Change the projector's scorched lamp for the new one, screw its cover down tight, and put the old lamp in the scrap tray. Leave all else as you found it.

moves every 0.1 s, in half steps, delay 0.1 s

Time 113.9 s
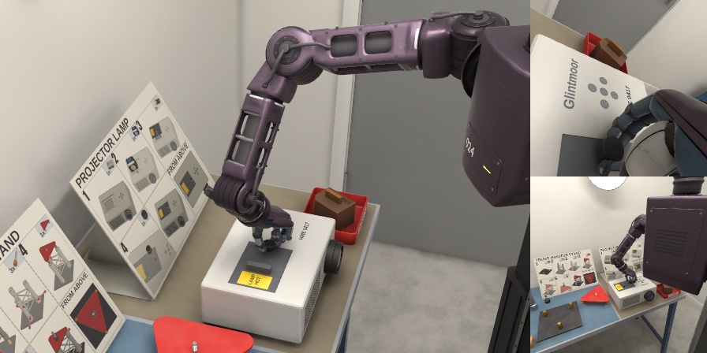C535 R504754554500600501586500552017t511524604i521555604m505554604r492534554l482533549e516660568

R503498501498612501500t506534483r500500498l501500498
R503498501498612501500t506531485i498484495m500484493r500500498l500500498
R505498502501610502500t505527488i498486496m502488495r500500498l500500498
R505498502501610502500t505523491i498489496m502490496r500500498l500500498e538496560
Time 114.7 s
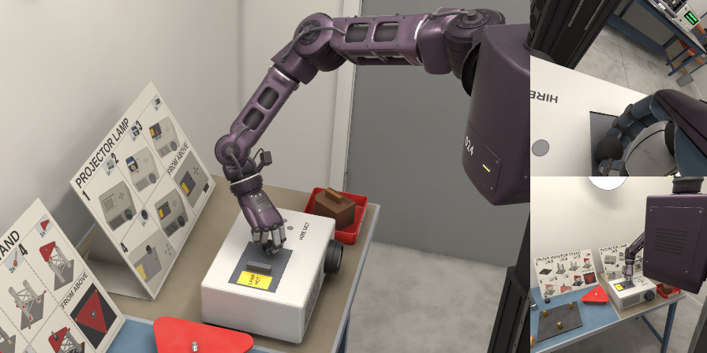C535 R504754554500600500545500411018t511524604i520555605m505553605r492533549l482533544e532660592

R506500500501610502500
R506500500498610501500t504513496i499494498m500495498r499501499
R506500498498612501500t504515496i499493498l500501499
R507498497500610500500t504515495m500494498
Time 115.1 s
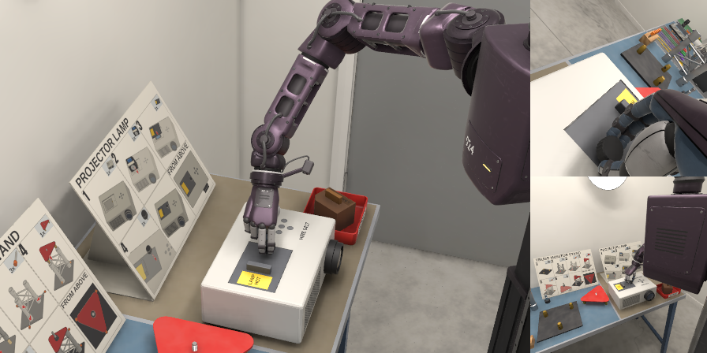C535 R504754554500600500475500403018t512523604i520555605m505553605r492534548l482534544e540658600

R505498496500610500500t505519494i498491497m500492497r500501499
R504500494500612500500t505520493i498490497l500501500
R504498494500610500500r500501500
R504498494500610500500
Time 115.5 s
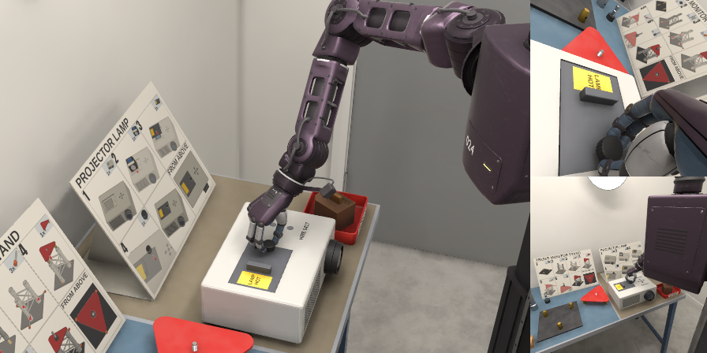C535 R504754555500600501412500452017t512524604i520555605m505552605r491535547l482535543e543657602

R504498494501608502500
R501498493501592502500t504519494
R501498493501568502500
R501498493500536500500t504517494i499491497m500493497
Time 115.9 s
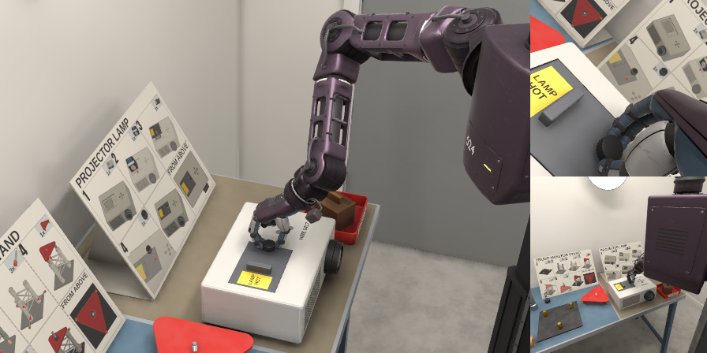C535 R505754555500600501405500531017t512524604i520556605m505553605r491536547l482535543e540666596

R500498494500512500500t504516495i499491498m500494497
Rt504515496i499492498
hold
Rt503511497i499493498m500495498
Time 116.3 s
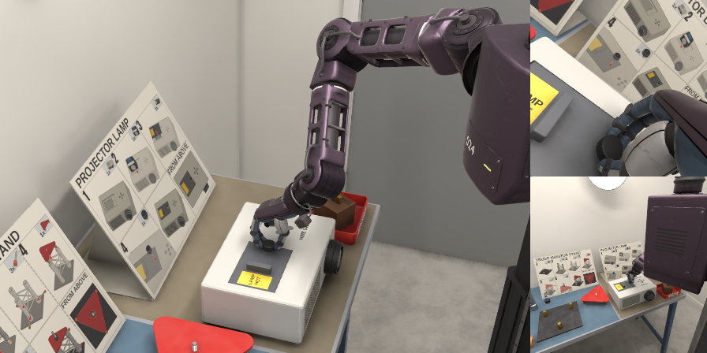C535 R505754555500600501409500541018t512524604i520556605m505553605r491536547l482535543e539667595

R500498494498496501500t501504499i499498499m500498499
R500498494498490501500t500499500i500501500m500501500
R500498494500470500500t500497500i500503500m500503500e502484510
R500498494501448502500t500495500i500505500m500505500
R500500494500420500500i500504500
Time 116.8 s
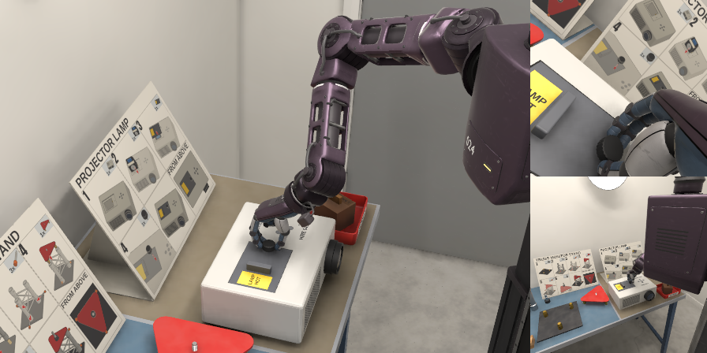C535 R505754555500600500405500532022t512522604i520558605m505555605r491536547l482535543e539665596

R502500499500400500500t500498500i500501500
R501498502500388500500m500502500r500500501l500500501e520460526
R502498499500386500500l500498502
R501498497500386500500r500498505l501498505
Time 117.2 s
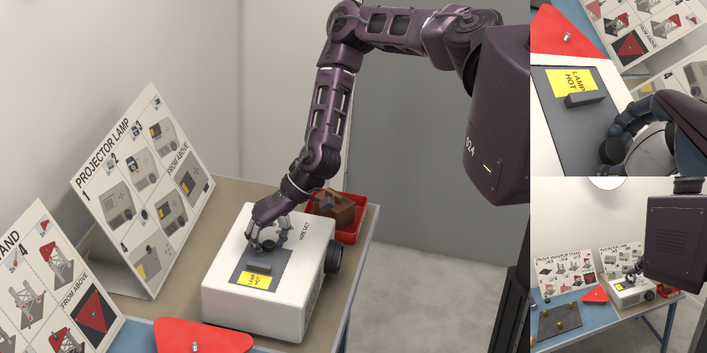C535 R504754554500600500406500465028t512518604i520560605m505559605r491536547l481535543e544659602

R501500497500388500500m500501500r500499503l500499503
R499498498502388499500r500498504
R499498498501390497500r500499503l500500501
R502498499501390497500
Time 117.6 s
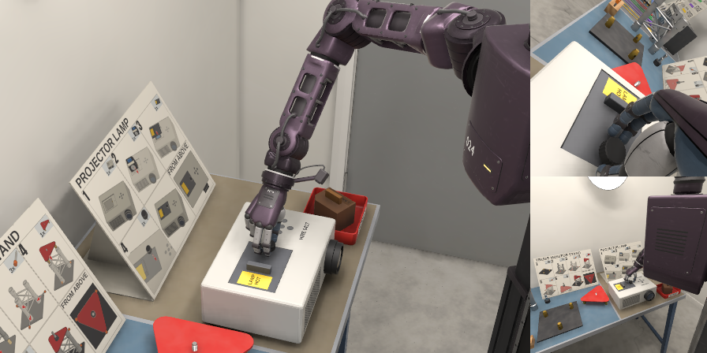C535 R504754554499600501464500407029t512518604i520560605m505560605r492534551l481534547e541657600

R504500498499388498500r500500502l501500501
R503500497501388497500l500500501
R502498495501388497500r500500501l500500501
R502498495502388499500r500500501l500500501
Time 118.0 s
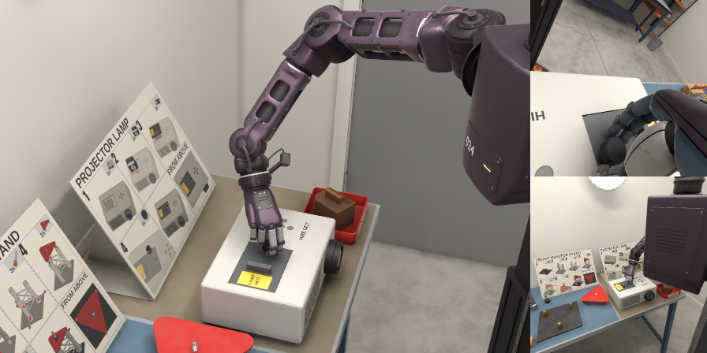C535 R504754555499600500544500410029t512518604i520560605m505561605r492533554l482534548e531660591

R501498497502390499500
R503498497502390499500
R503500497502388499500l501500501
R502500495502388499500
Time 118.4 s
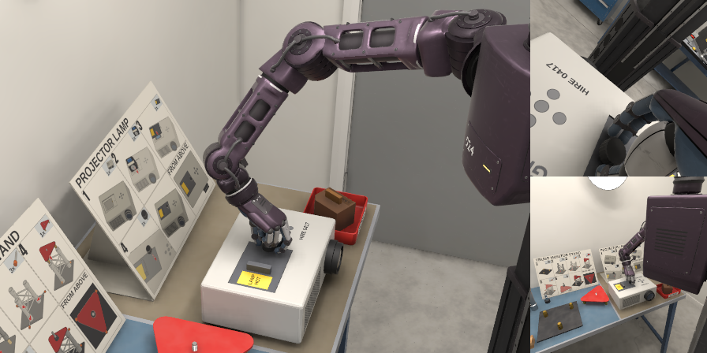C535 R504754554499600500598501482029t512518604i520560605m505561605r492533555l482534549e520662574

R503498497502386499500
R503498497502388499500l500499500e474478459
R503500497500394500500
R503498497500412500500
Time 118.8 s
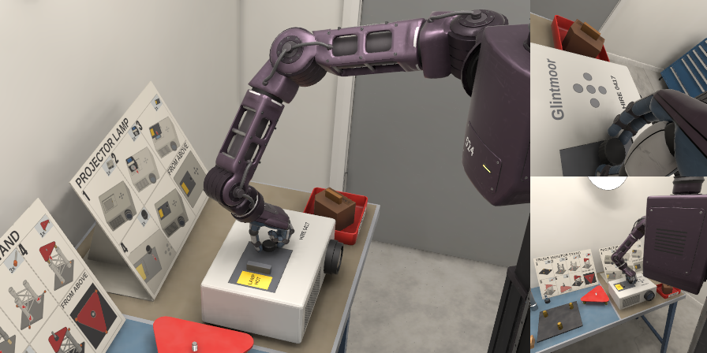C535 R504754554500600500585500553029t512518604i520560605m505561605r492533555l482533550e516659567

R504498498502434499500
R502500499502464499500
R501500497500488500500
hold
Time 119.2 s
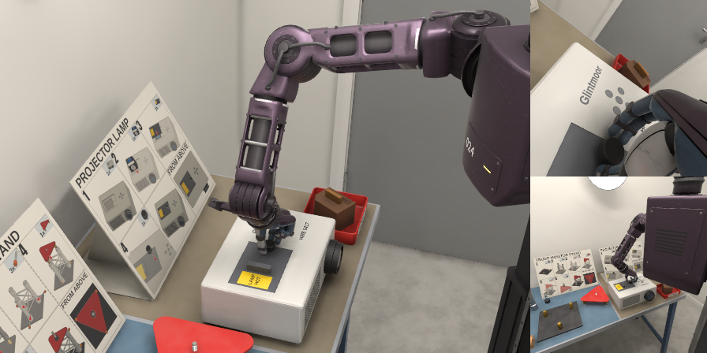C535 R504754554500600501548499588029t512518604i520560605m505561605r492533555l482533550e514656564

hold
R502498499t500505500i499496500m500496500
R502498499500502500500
R502498499500508500500i500496500m500496500
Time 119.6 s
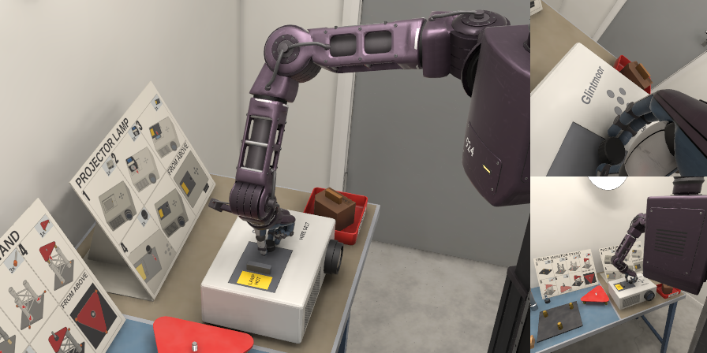C535 R504754554500600500549500587025t512521604i520558605m505559605r492533555l482533550e514656564

R504498498500516500500t501500500i500501500m501500500
R504498498500536500500t502517495i499493498m500493497r500501499l500500499
R502500499500558500500t504533485i498485494m499485493r500500498l500500498
R503500501501582502500t506540477i497479492m499481491r500500497l501500498
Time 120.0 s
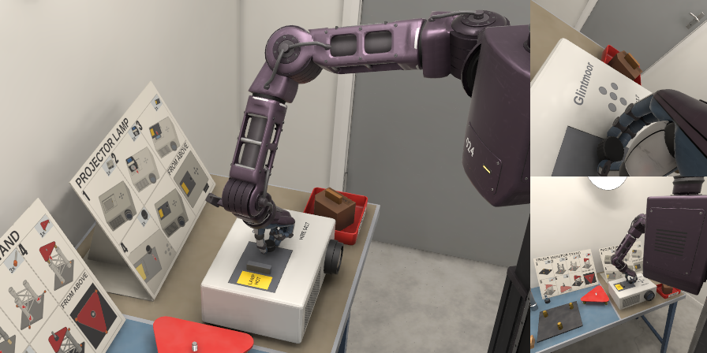C535 R504754554500600500565500576019t512524604i520556605m505555604r492534555l482533549e514657565

R504498500501600502500t506537479i497481493m500483492l501501498
R504498500500608500500t506536480i498481493r500500498l501501498
R504500500498612501500t506534482i498482493m499483492r500500498
R504500500498610501500t506530486i498485495m498486494r500500498l500500498e528506547
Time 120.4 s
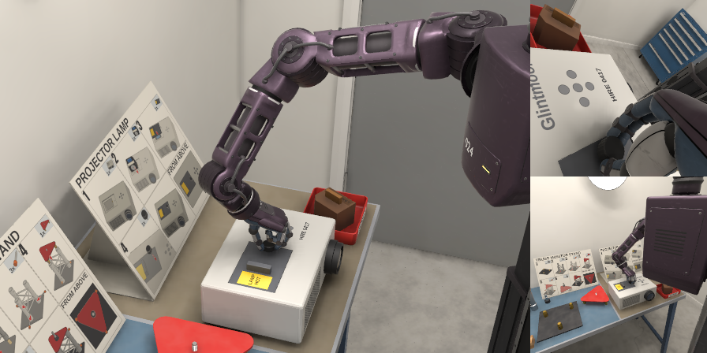C535 R504754554500600500600500502017t510525604i521554604m507555604r492534552l483534546e519662573

R504500500500610500500t506525490i497489497m497489496r500500498
R504500498500612500500t506520493i498491498m499491497r500500498l500500498
R506500498501610502500t506517495i498493498m499493498r500500498
R506500498501610502500t505514496i499494498m500495498r500501498
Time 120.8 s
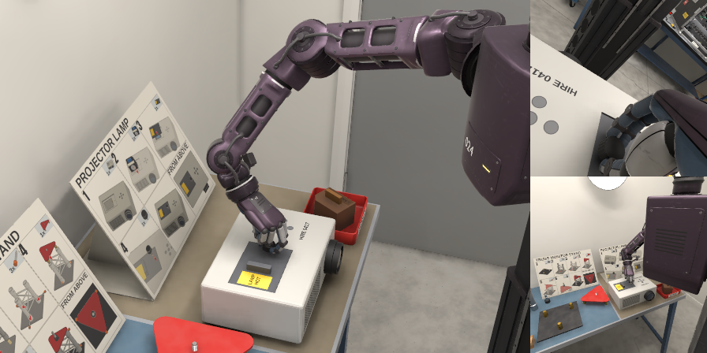C535 R504754554500600500570501429018t512524604i520555605m505555604r492533549l482533544e527662585

R504500498500612500500t504513496l500501499
R504500498498612501500t503514496
R504500498498612501500t503519494i499491498m500493498r500501499
R506498498498610501500t504525490i498488496m500490496l500501499
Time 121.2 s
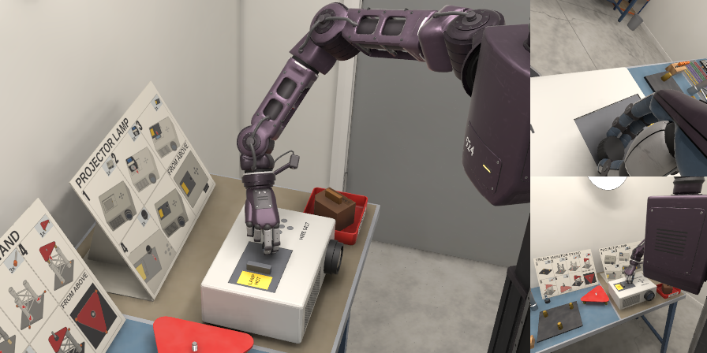C535 R504754554500600500505500400018t513524604i520556605m505555604r492534548l482534543e536660595

R505498496500610500500t504527489i498487496m500489496
R503500497500612500500i498486495m500488495r499501499
R503498497498612501500t505526490i498487496e515500509
R503498497501612502500t505525490m499489496
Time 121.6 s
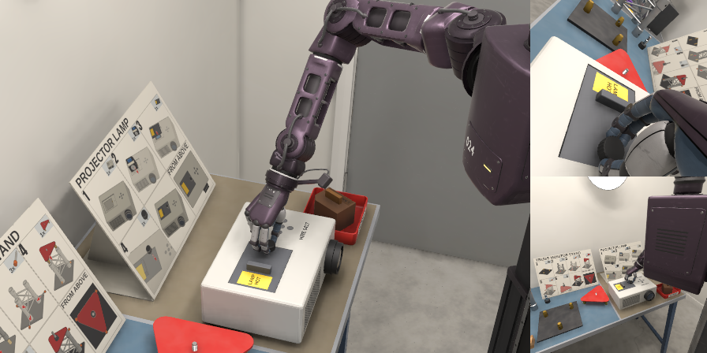C535 R504754555500600500431500427018t512524604i521555605m506554604r492536547l482535542e542656602

R503500497500612500500t504523492i498489497m499490497
R502500495500612500500t503520493i498490497m499492497
R500500496500606500500t503518494i498491497m500493497e474536470
R501500497500590500500t503516495i498492498m500494498
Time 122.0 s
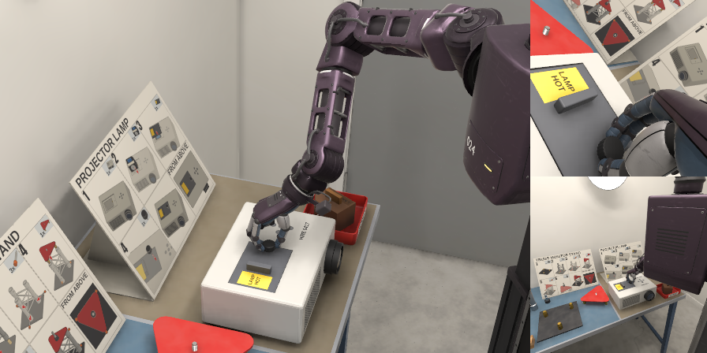C535 R505754554500600500400500501018t513524604i521555605m505554605r491536547l482535542e543661600

R501500497500568500500t503514496i498493498m500495498
R501500497502538499500
Rt502514496
R501500497501502502500t502516495i499492498m500494498
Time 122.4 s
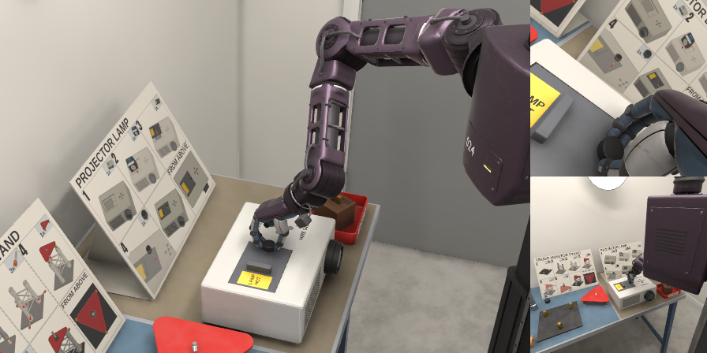C535 R505754554500600500409500541018t513524604i520555605m505554605r491536547l482535542e539666595

Rt502518494i499491497
R501500497500500500500t502519494i499490497m500493497
Ri498490497
Rt502515496i498492498m500494498
R501500497500496500500t501505499i499498500m500498500
R501500497500490500500t500499500i500501500m500501500
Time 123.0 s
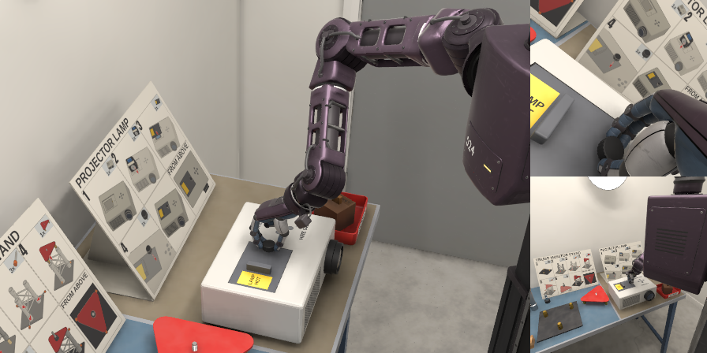C535 R505754554500600500409500541018t513524604i520555605m505554605r491536547l482535542e539667595

R501500497500470500500t500497500i501503500m500503500
R499500498500448500500t500496500i500504500m500504500e512478519
R499498498500420500500i500503500
R499498498500400500500i500501500m500502500
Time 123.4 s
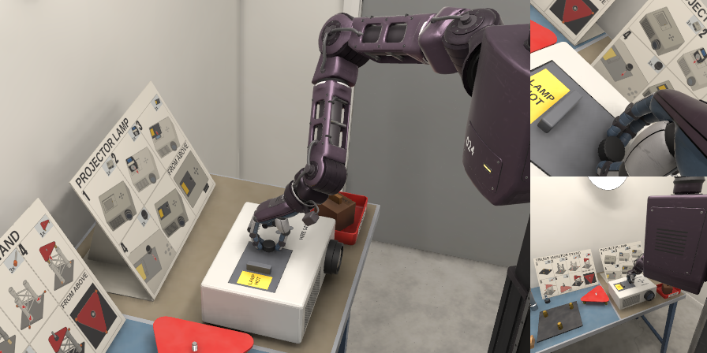C535 R504754554500600500401500513026t513520604i520559605m505558605r491536547l482535542e541662599

R502500499500390500500t500498500r500500501l500500501e519464525
R502498499500388500500m500501500r501497503l500498504
R502498499500388500500i500501500m500501500r500498505l500499503
R501498497500388500500r500499503l501498505
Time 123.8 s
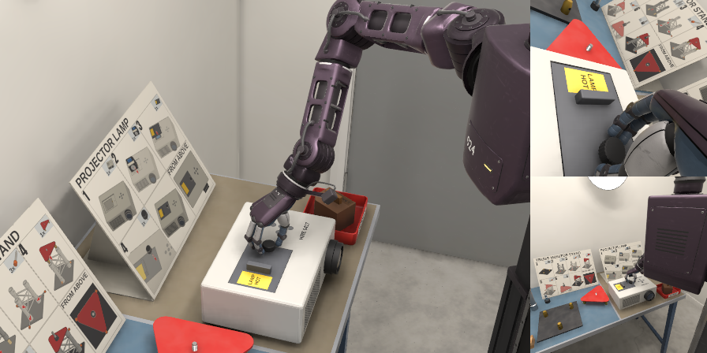C535 R505754554500600500416500446028t513518604i520560605m505560605r491535548l482535544e544657602

R500498500502388499500r500500502l500500503
R500500500502390499500r500500502
R501500497499390498500l500500501
R503498497499388498500r500500502
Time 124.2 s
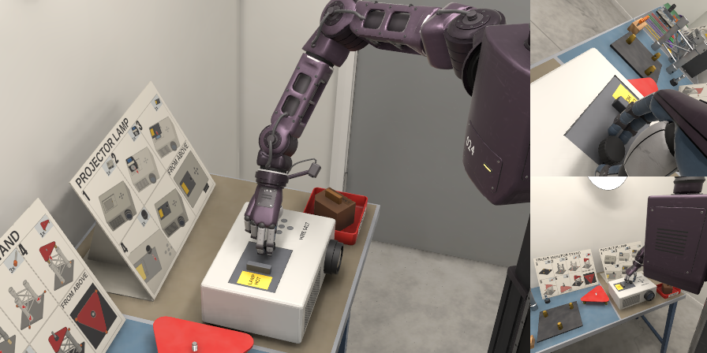C535 R504754555499600501494500400030t513518604i520561605m505560605r492534552l481534548e537659597

R503498497501390497500r500500502l501500501
R502498495502388499500
R500498496502390499500r500500502l500500501
R503498497502388499500
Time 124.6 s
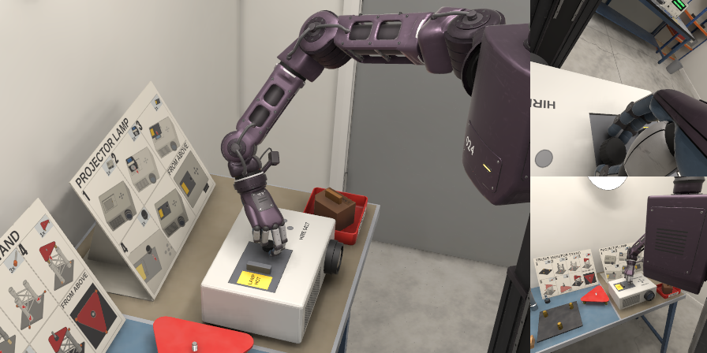C535 R504754554499600500561500421030t513518604i520561605m505560605r492533554l482533549e529661588

R503500497502388499500
R503500497502388499500
R503498497502388499500
R502498495502388499500e472484455
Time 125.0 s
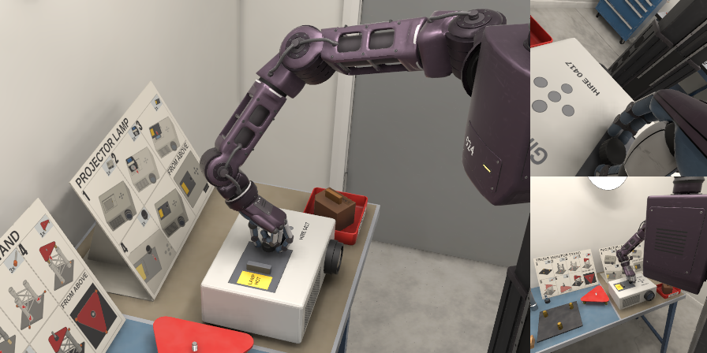C535 R504754555499600500600501492030t513518604i520561605m505560605r492533556l482533550e520663575

R503500497502388499500
R503500497502394499500
R503498497500412500500
R503498497500434500500e489482485
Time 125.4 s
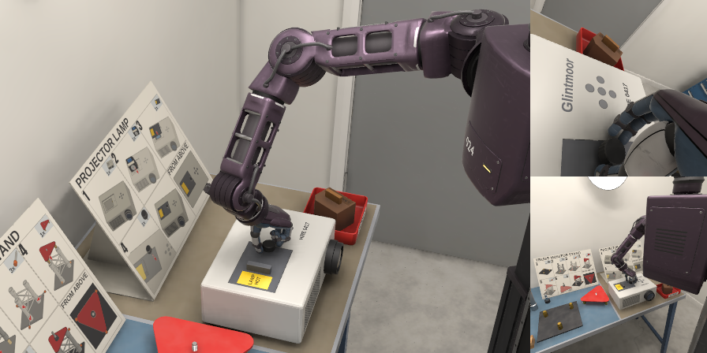C535 R504754554500600500573500568030t513518604i520561605m505560605r492533556l482533550e516659567

R504500498500466500500
R502498499500488500500
hold
hold
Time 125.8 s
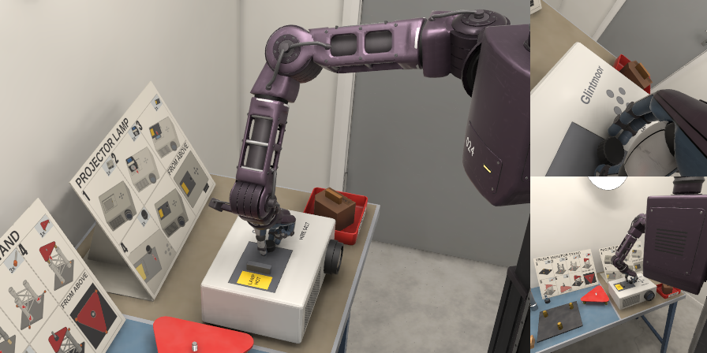C535 R504754554500600500548500588030t513518604i520561605m505560605r492533556l482533550e514657565

hold
R503500497
hold
R503500497
R504500498
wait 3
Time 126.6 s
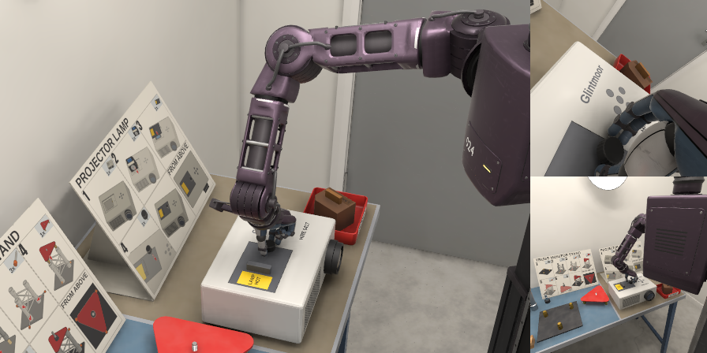C535 R505754554500600500549500587030t513518604i520561605m505560605r492533556l482533550e514657565

Rt500505500i500495500m500495500
R499498498500502500500
R499498498500508500500t500505500i500494500m500495500
R502498499501516502500t500501500i499499500m501500500
R502500499501536502500t501515496i498493498m500494498r500501499l501500499
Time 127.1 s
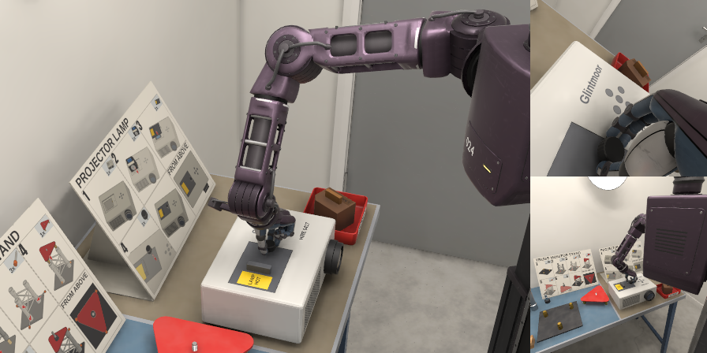C535 R504754554500600500554500584022t512521605i520556606m505556605r492533556l482533550e514657565

R502500499500558500500t504529488i498486495m499487494r500500497l501500498
R502500499500582500500t505533484i498483494m499485493
R503498501500602500500t505530487i498485495m499487494l500500498
R503498501500610500500i498484494m500486494r500500498l500500498
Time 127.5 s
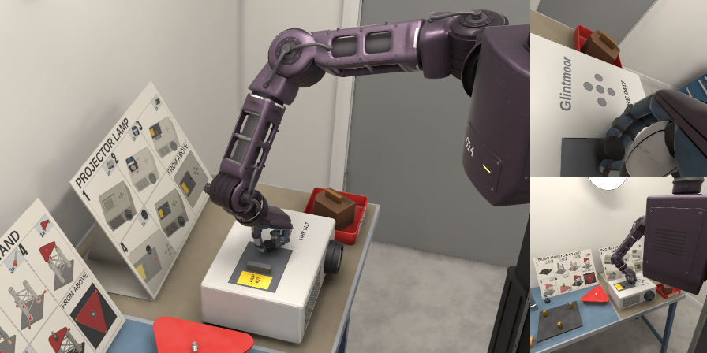C535 R504754554500600500586500550017t511525604i520555605m505554604r492533553l482533548e516660567

R503498501500610500500t505526489i498485495m500488495r500500498
R504498500500610500500t505522491i498488496m500490496r500500498l501500498
R504498500498610501500t506519494i497490497m500492497r500500498e534500555
R504498500498612501500t506516495i497492498m500494498r500500498l500500498
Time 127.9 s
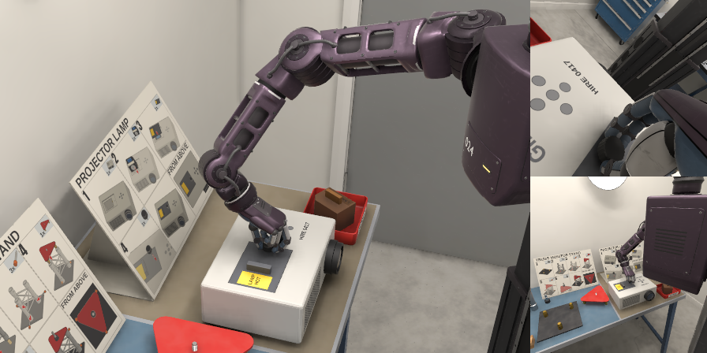C535 R504754554500600500596500472017t510524604i521554605m505554604r492533551l482533546e521663576

R504498500500612500500t505514496i498493498m500495498r500500498
R504498500500612500500t505513496r500501498
R504500500500612500500t504512497i499493498m500496499l500501499
R504498500501612502500t505514496i499492498m500495498
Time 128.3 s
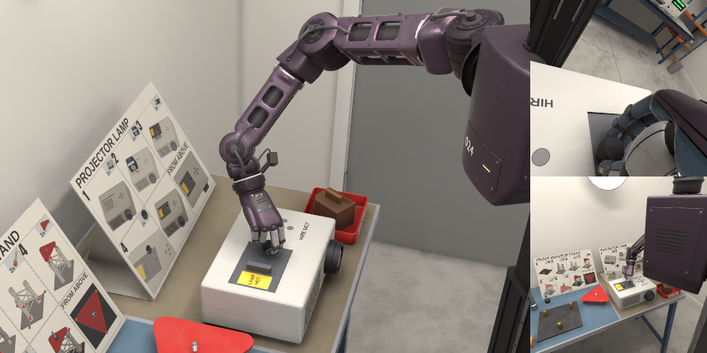C535 R504754554500600500544500410018t512524604i520555605m505554605r492534549l482533544e530662589

R506498500501612502500t504518495i498490497m500493498r500501499
R506498498498612501500t505519494i498489497m500492497l500501499
R506498498498612501500
R505498496498610501500t505518494m500493497r499501499
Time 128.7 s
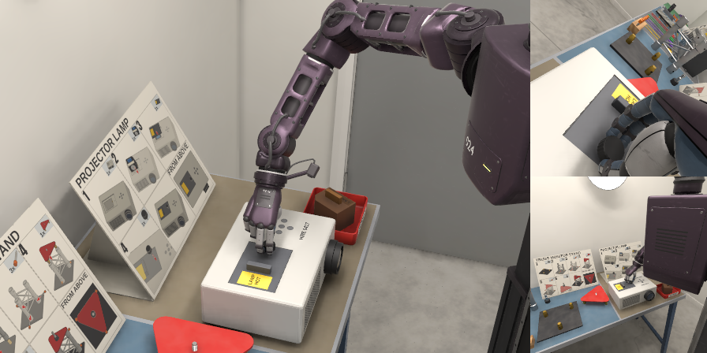C535 R504754555500600500464500407018t512524604i520555605m504554605r492535548l482535543e541658600

R504498494498610501500t504517495e509498507
R504498494500606500500
R503498497502598499500t505516495i498491497m501495498r500501500
R503498497500590500500t505515496i498492498
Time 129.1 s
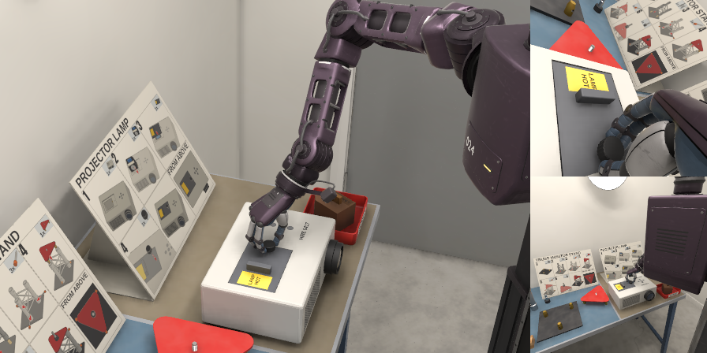C535 R504754555500600500408500461018t511524604i520555605m504554605r491535547l482535543e543657602

R503498497501582502500t505514496m500496498
R503498497501572502500t505513496
R502498495500562500500i498492498
R500498496500552500500t506512497m500496499
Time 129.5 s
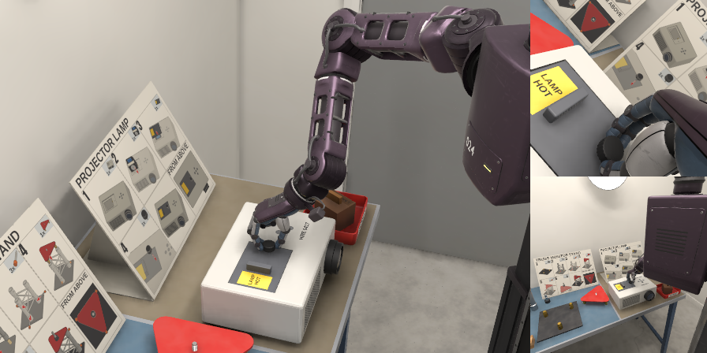C535 R505754555500600500401500517018t510524604i520555606m505554605r491536547l482535543e542663599

R501498497500542500500t508514496i498491497m500495498
R501498497500524500500
hold
Rt509515495m500494498
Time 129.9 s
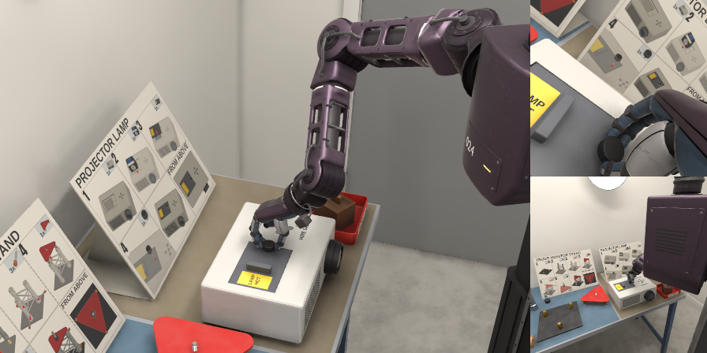C535 R505754554500600500409500541018t510524604i520555605m505554604r491536547l482535543e540667595

Rt509517495i498491497
Ri498490497m500493498
Rt507518494i498489496
R499498498
hold
R499496498i498490497
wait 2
R499498498501518502500t507517495m500494498
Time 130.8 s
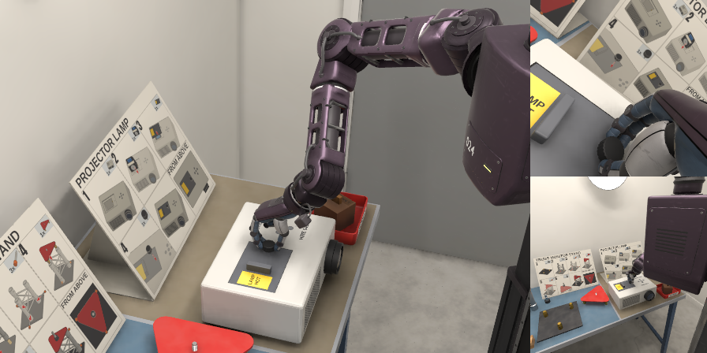C535 R505754554500600500409500540018t512523604i520555605m505554605r491536547l482535543e539667595

R499498498500534500500t507516495i498491497
R499498498502538499500m500495498
R499498498502538499500t507515496i498492498e481506480
R501498497500534500500t507514496e462488472
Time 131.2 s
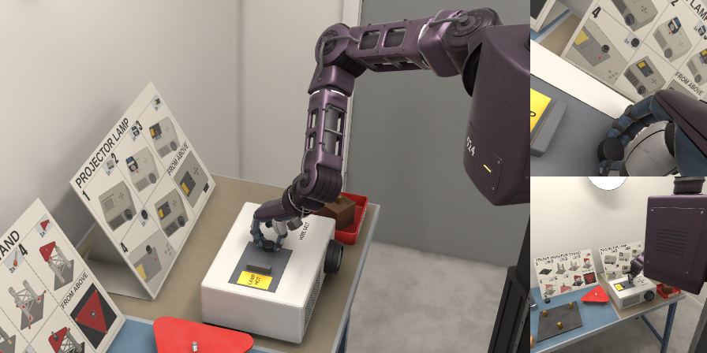C535 R504754554500600500420500559018t512523604i520554605m505554605r491536547l482535543e537670591

R499498498500528500500e452472468
R500498500500518500500i499493498
Rt508513496m500495498
hold
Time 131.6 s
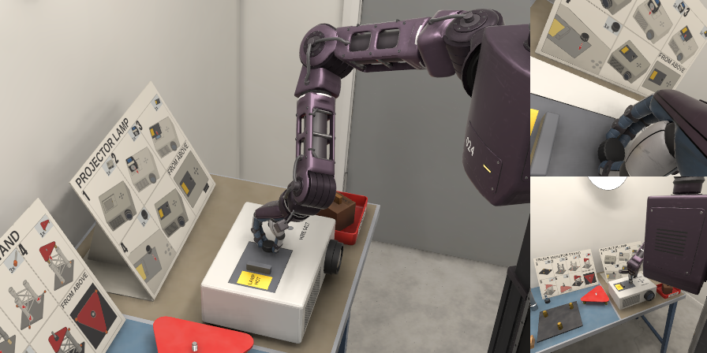C535 R504754554500600500430500572019t511523604i520554605m505555605r491536547l482535543e531666587

hold
Rt504507499i499497499m500498499
R500496500t499500500i499500500m499500500
Rt500498500i500502500m500502500
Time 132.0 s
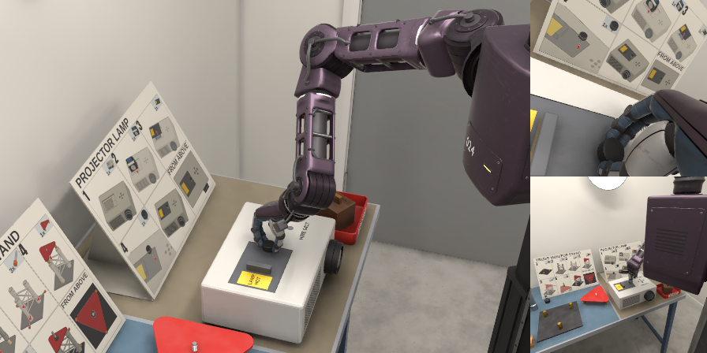C535 R504754554500600500430500572020t512522604i520554605m506555605r491536547l482535543e531666587

R501492497t500497500i500504500m500505500e492490497
R501476497t501491499i500512499m500511500r500500501l500500501e482472493
R501458497t501481499i500520500m500519500r500500503l501497503e476450495
R506442498502492499500t501485500r500499503l500499503e483438505
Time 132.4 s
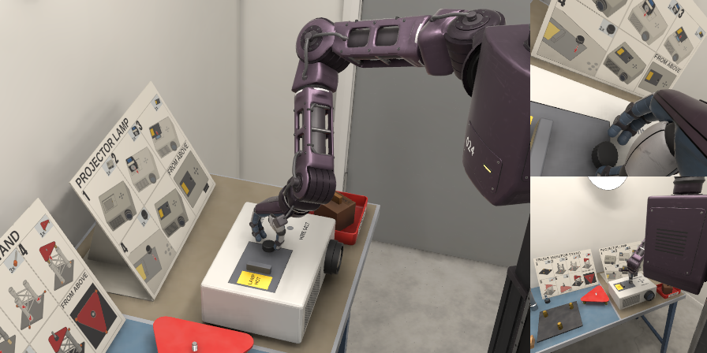C535 R504751555500600500431500572035t511515604i520562605m505563605r491536548l482535543e529663587

R511434500502480499500r500498505l501498503e500440520
R518444501500460500500r500499503l500500504e532462545
R525458503500444500500r500500503e563482567
R528464504500436500500r500500502e583492574
